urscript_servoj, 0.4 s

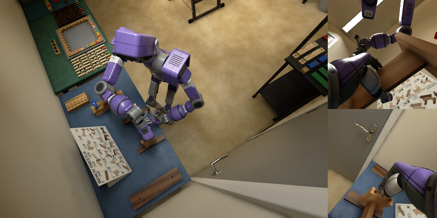R joints 101 -1 -76 86 61 -70 26, 456 218 1038, 0 0 -100, 50 86 0, 0, tips 15 40 124, 17 51 126, 6 44 68, -10 41 61. L joints 20 36 -48 91 34 65 -15, 409 89 911, 87 -48 0, 3 4 -100, 77, tips 15 0 123, 21 -92 125, 4 -91 125, -13 -90 122. Torso joints 460. Base. Camera 587 465 2111, -29 -23 -93, -49 87 -6
servoj([1.7614, -0.0224, -1.3185, 1.5093, 1.0701, -1.2216, 0.4507]) # right
rq_move(255) # right
set_thumb([0.015, 0.040, 0.124]) # right
set_index([0.017, 0.051, 0.126]) # right
set_middle([0.006, 0.044, 0.068]) # right
set_ring([-0.010, 0.041, 0.061]) # right
servoj([0.3478, 0.6312, -0.8357, 1.5891, 0.6015, 1.1371, -0.2679]) # left
rq_move(51) # left
set_thumb([0.015, 0.000, 0.123]) # left
set_index([0.021, -0.092, 0.125]) # left
set_middle([0.004, -0.091, 0.125]) # left
set_ring([-0.013, -0.090, 0.122]) # left
set_torso([0.460])
set_base([0.000, 0.000, 0.0000])

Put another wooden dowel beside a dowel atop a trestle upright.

rq_move(254) # right
set_thumb([0.015, 0.042, 0.123]) # right
set_index([0.018, 0.049, 0.124]) # right
set_middle([0.006, 0.044, 0.069]) # right
rq_move(21) # left
set_thumb([0.015, 0.005, 0.124]) # left
set_index([0.021, -0.098, 0.125]) # left
set_middle([0.004, -0.099, 0.125]) # left
set_ring([-0.012, -0.098, 0.122]) # left
set_base([0.000, 0.000, -0.0001])
